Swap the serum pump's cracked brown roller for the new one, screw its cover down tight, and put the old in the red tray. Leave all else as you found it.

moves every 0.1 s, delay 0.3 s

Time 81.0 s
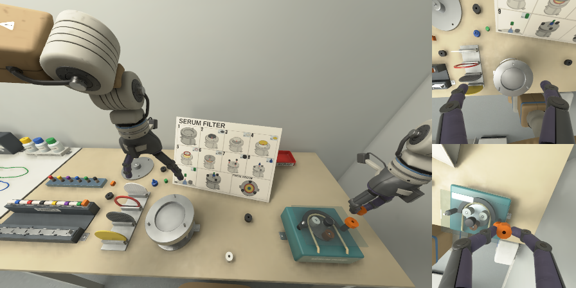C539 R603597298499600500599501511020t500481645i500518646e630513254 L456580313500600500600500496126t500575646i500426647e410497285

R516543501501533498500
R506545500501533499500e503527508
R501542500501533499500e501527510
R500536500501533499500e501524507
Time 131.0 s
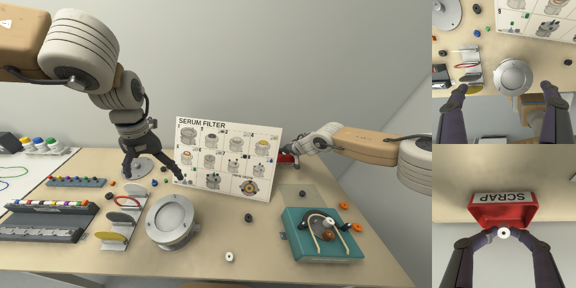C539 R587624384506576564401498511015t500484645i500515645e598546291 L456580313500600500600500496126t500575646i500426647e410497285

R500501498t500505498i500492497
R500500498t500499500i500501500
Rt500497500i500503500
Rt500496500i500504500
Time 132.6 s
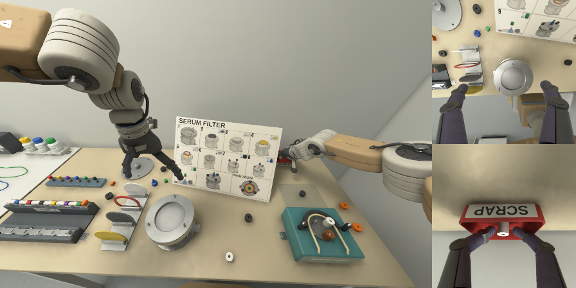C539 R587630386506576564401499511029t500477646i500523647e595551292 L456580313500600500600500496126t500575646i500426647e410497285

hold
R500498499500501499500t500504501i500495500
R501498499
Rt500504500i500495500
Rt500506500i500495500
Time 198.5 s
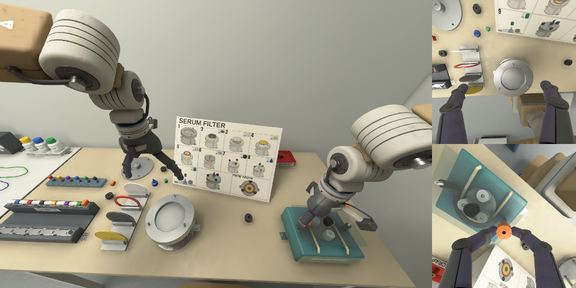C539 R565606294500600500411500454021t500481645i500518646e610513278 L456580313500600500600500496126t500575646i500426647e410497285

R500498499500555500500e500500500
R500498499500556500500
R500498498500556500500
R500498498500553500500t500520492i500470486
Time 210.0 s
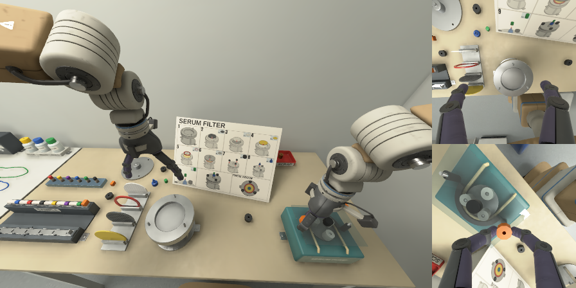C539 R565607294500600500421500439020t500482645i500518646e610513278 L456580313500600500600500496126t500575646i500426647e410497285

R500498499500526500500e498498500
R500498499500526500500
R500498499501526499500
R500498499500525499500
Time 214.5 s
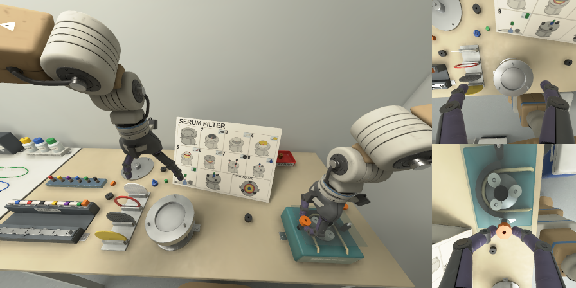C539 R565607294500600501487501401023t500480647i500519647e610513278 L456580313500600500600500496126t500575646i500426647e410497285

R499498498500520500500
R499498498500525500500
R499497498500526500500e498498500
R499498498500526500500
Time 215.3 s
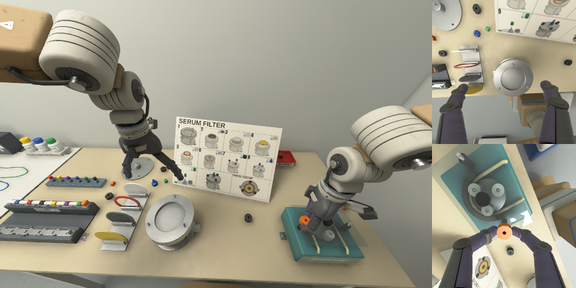C539 R565607294500600500442500419020t500482645i500519646e610513278 L456580313500600500600500496126t500575646i500426647e410497285

R499497499500525500500
R499497499500525500500e499498500
R499498499500526500500
R499498499500526500500
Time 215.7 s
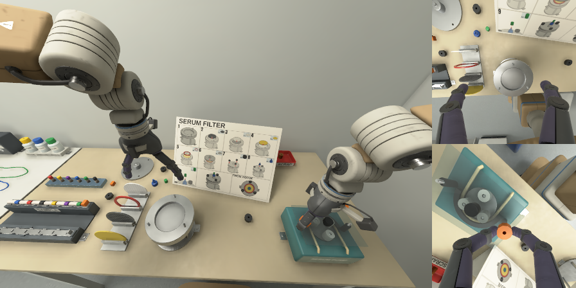C539 R565607294500600500416500446020t500482645i500519646e610514278 L456580313500600500600500496126t500575646i500426647e410497285

R499497499500525500500
R499497499500525500500
R499498499500526500500
R499498499501526500500
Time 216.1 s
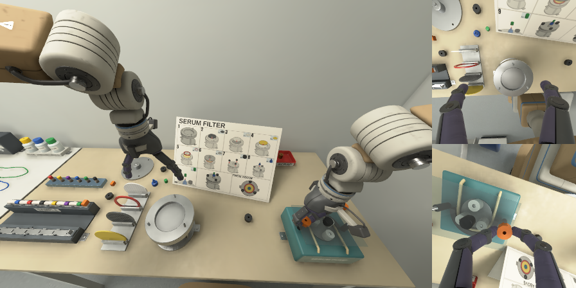C539 R565607294500600500402500482020t500482645i500519646e610514278 L456580313500600500600500496126t500575646i500426647e410497285

R499497499501526500500e498498500
R499497499500526500500
R499498499500525500500
R499497499500526500500
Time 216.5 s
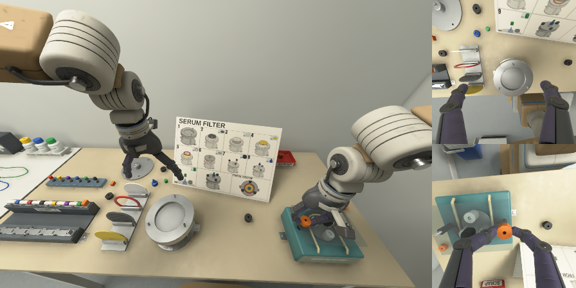C539 R565607294500600501402499520020t500482645i500519646e611515279 L456580313500600500600500496126t500575646i500426647e410497285

R499497499500526500500
R500498499500526500500
R500497499500524500500
R499497499500519499500
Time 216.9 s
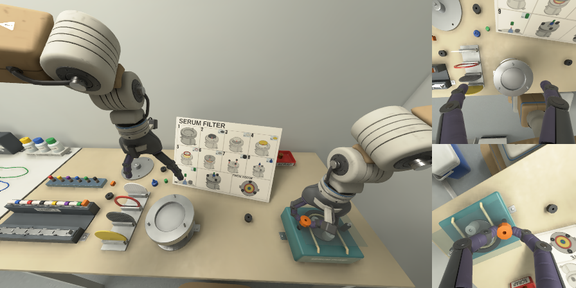C539 R564607294500600500417499555020t500482645i500519646e611515279 L456580313500600500600500496126t500575646i500426647e410497285

R500498500500513499500
R500497500500510500500
R500497499500509500500e499497499
R500498499500509500500
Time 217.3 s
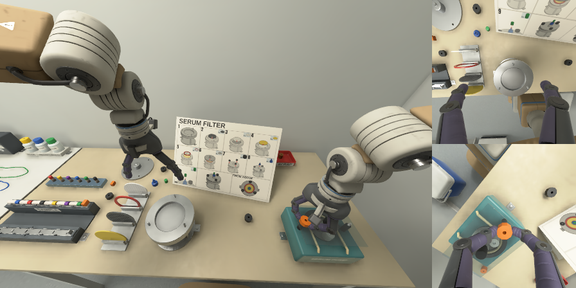C539 R565607294500600500437500578020t500482645i500519646e611515279 L456580313500600500600500496126t500575646i500426647e410497285

R500497500500509500500
R500499499500499500500
hold
hold
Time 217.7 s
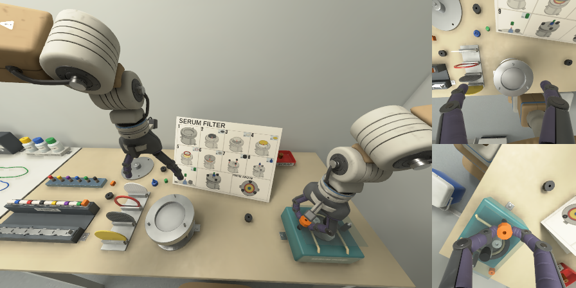C539 R565607294500600500448500585020t500482645i500519646e611515279 L456580313500600500600500496126t500575646i500426647e410497285

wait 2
Rt500531483i500455471
R500497499t500514495i500478492
R500491499500499500500t500499500i500500501
R502485500500495500500t500497500i500502500
R512482504500483500500t500496500i500504499
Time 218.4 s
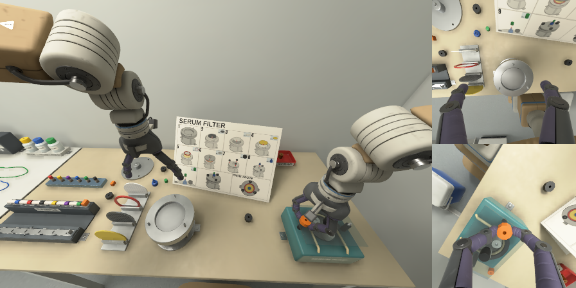C539 R565607294500600500445500584020t500482645i500519646e611515279 L456580313500600500600500496126t500575646i500426647e410497285

R525484509500470499500t500492500i500507499
R538490515500464499500i500506500
R546496518500463500500e521503480
R549498519500462500500
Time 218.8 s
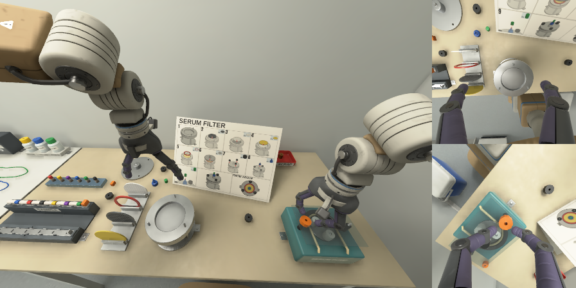C539 R568602295500600500431500572027t500478646i500522647e613513276 L456580313500600500600500496126t500575646i500426647e410497285

R550498520501462499500
R550499520501462499500
R549499520500462499500
R548500519500463498500
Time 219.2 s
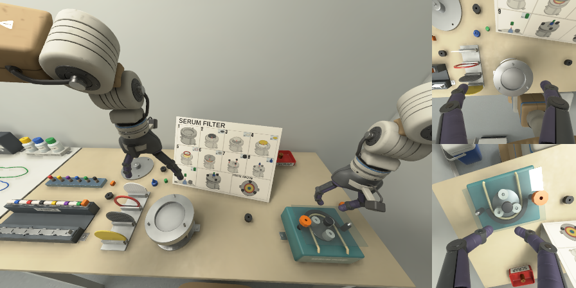C539 R588600304499600500403499526038t500472646i500527647e622513267 L456580313500600500600500496126t500575646i500426647e410497285

R548503519501462498500e498500503
R544512518501462499500
R539522516501462499500
R527534511501462499500e499525514
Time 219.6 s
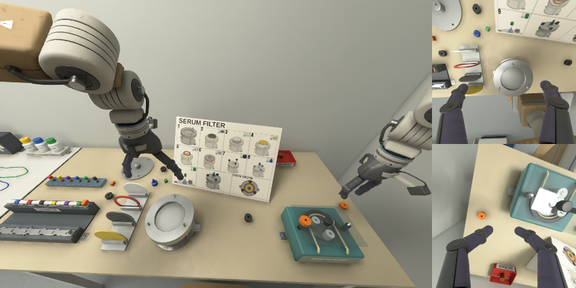C539 R609600312499600499404499471038t500472646i500527647e626516264 L456580313500600500600500496126t500575646i500426647e410497285

R515540506502462499500e502533512
R506538502502462499500e502530508
R501531500501464499500e501524506
R499520499501472499500e501518504
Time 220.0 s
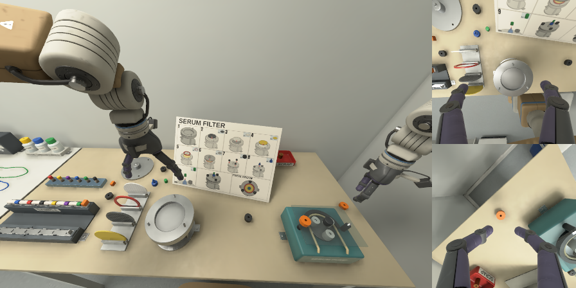C539 R623612318499600499435499424038t500472646i500527647e625521267 L456580313500600500600500496126t500575646i500426647e410497285

R498512499501482499500
R499505499501492499500
hold
R499498499500500500500
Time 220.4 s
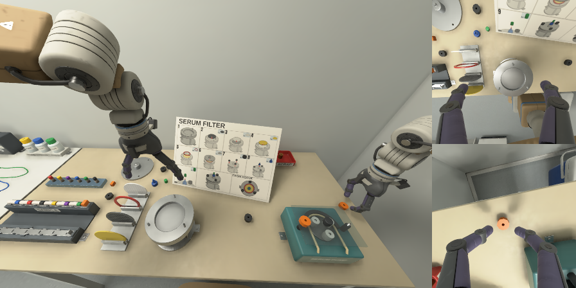C539 R625625319500600500476500403038t500472646i500527647e626532269 L456580313500600500600500496126t500575646i500426647e410498285

hold
hold
hold
hold
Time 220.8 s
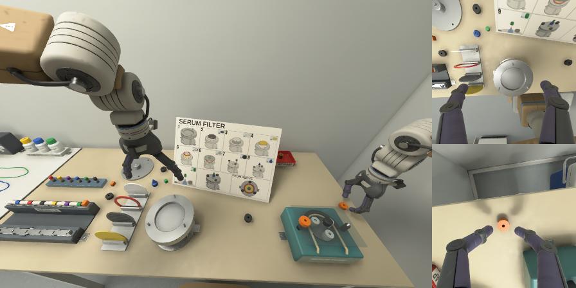C539 R625626319500600500480500402038t500472646i500527647e626533270 L456580313500600500600500496126t500575646i500426647e410497285

R498497499
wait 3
R498502499
R498507499
R498512499
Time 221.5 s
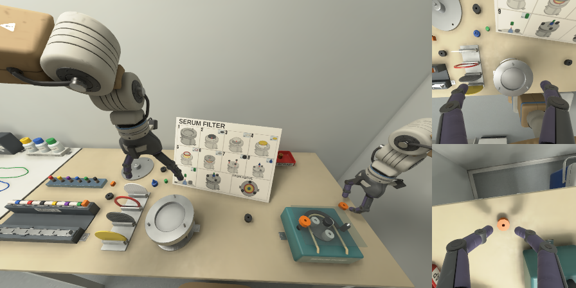C539 R624626319500600500480500402038t500472646i500527647e626533270 L456580313500600500600500496126t500575646i500426647e410497285

R498514499
R498511499e499512504
R499506499t500504500i500495500e500510503
R499502499
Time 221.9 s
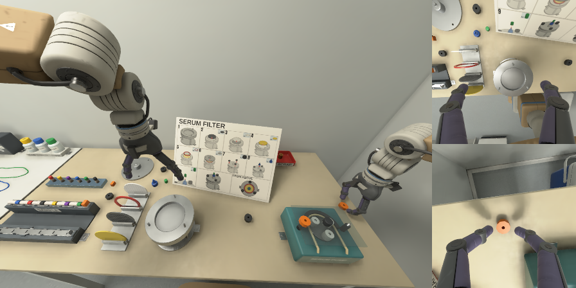C539 R624630319500600500480500402038t500472646i500527647e626535270 L456580313500600500600500496126t500575646i500426647e410497285

Rt500504500i500495500
R498499499t500504500i500495500
Rt500504500i500495500
Rt500504500i500495500
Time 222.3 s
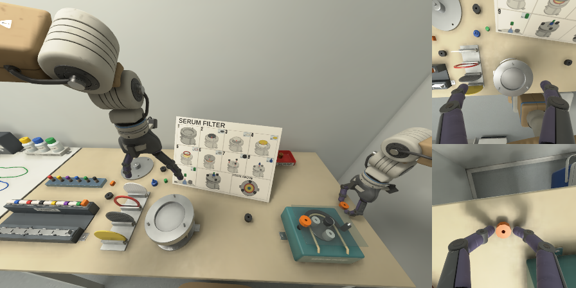C539 R624632319500600500480500402031t500476646i500523647e625537271 L456580313500600500600500496126t500575646i500426647e410497285

Rt500501500i500498499
Rt500507498i500488496
Rt500514494i500478490
R499497499500499500500t500519492i500472487
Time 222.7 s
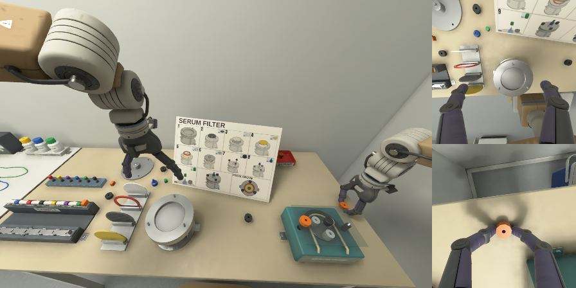C539 R624633319500600500480500402024t500479646i500520647e625537271 L456580313500600500600500496126t500575646i500426647e410497285

R499491499500497500500
R499483499500492500500t500519492i500473487
R499469498500478500500
R499458498500464500500
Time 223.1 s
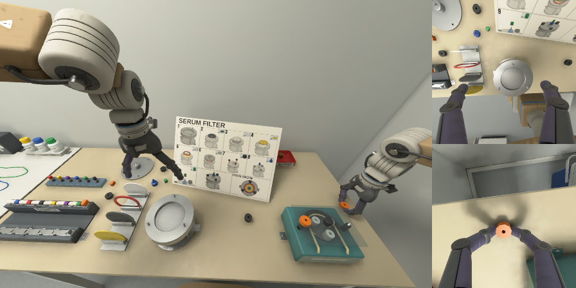C539 R624632319500600500481500402021t500480645i500518646e625537271 L456580313500600500600500496126t500575646i500426647e410497285

R498451498500456500500
R496450496500456500500
R490454490500456500500
R483460483500455500500
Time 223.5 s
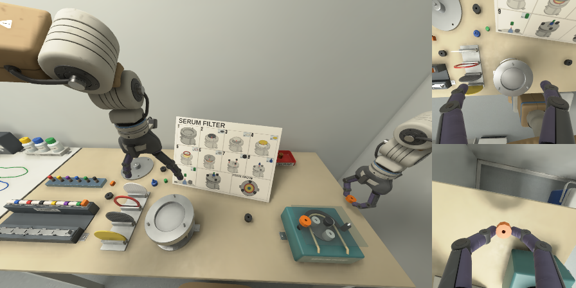C539 R624618319500600500520500402021t500480645i500518646e626530269 L456580313500600500600500496126t500575646i500426647e410497285

R475471475499455499500
R469481469499456499500e503483485
R465490466499456500500e503485485
R464497466499457501500e503491488
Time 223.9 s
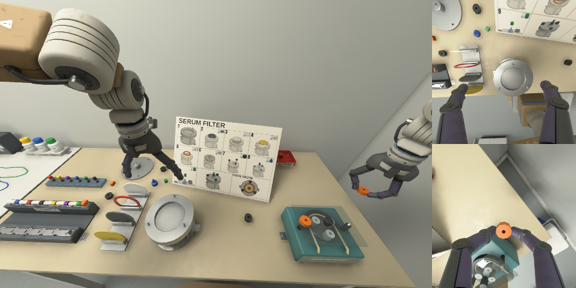C539 R619600314500600501576501435021t500480645i500518646e628520263 L456580313500600500600500496126t500575646i500426647e410497285

R468502469499457501500
R472504472499456501500
R478508479499455500500
R485510487499460500500
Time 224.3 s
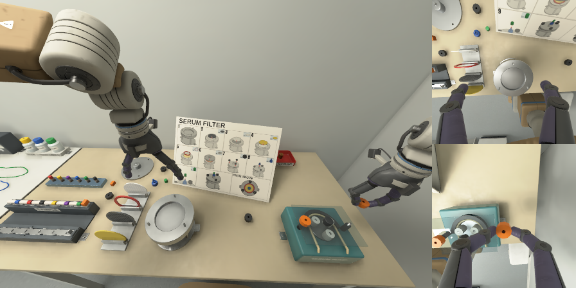C539 R605597301501600501600499494021t500480645i500518646e630514256 L456580313500600500600500496126t500575646i500426647e410497285

R492510493499474501500
R497507497
R499503498
hold
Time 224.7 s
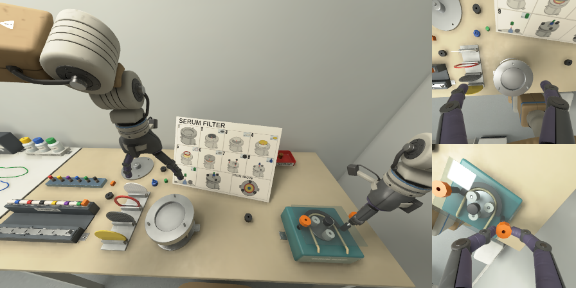C539 R597601293501600500585499553021t500480645i500518646e631515255 L456580313500600500600500496126t500575646i500426647e410497285

R499499499500500500500
hold
hold
R499499499
R500500499
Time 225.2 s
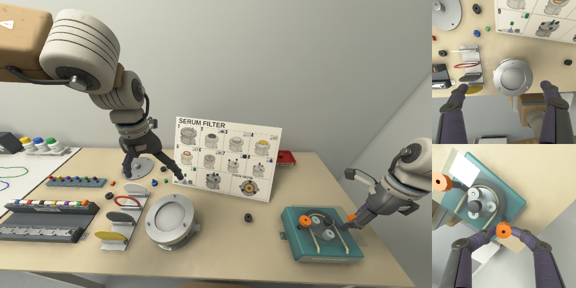C539 R597603293500600500583500556021t500480645i500518646e631516256 L456580313500600500600500496126t500575646i500426647e410497285

R500502499
R499504499
R499504499
R499503499
hold
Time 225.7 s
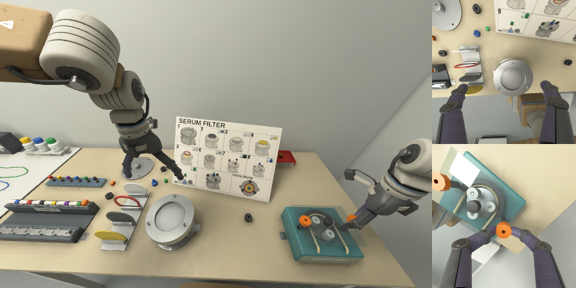C539 R597604293500600500583500556021t500480645i500518646e631517256 L456580313500600500600500496126t500575646i500426647e410497285

R499498499
hold
hold
hold
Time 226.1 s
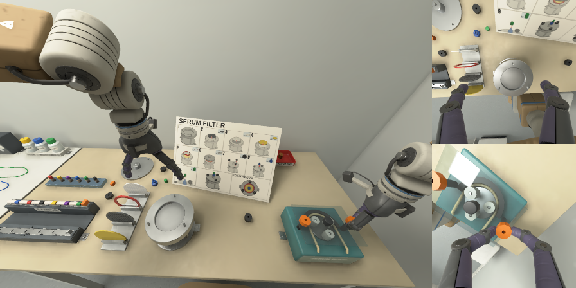C539 R597606293500600500583500556021t500480645i500518646e631518256 L456580313500600500600500496126t500575646i500426647e410497285

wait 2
R498499500500503500500
R498499499500523500500t500524489i500465482
R498498499500544500500t500526488i500463480
R498499499500554500500i500463479
R498499499501556500500e498500502
